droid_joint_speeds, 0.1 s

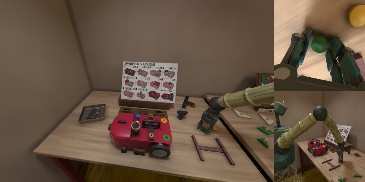R joints 133 26 16 105 -50 -41 67, 733 -282 23, 1 0 -100, -54 -84 0, 41. Torso joints 590. Base. Camera 135 29 626, 81 28 -52, 33 -94 0

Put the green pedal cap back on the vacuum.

[-0.01, 0.00, 0.00, -0.01, 0.00, -0.01, -0.01, 0.79, 0.000, 0.000, 0.000, 0.00]
